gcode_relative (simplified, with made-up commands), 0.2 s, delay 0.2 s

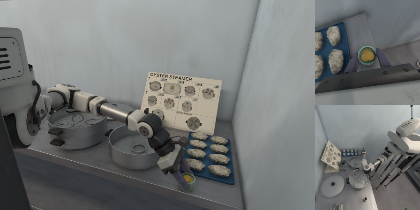R 516 -356 32, -3 -65 -76, -100 6 -1, 50. Base. Camera 21 -374 483, 89 25 -37, 29 -95 6

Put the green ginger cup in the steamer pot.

G91 G1 X0.9 Y0.3 Z12.0 A0.0 B0.0 C0.0 S42.7
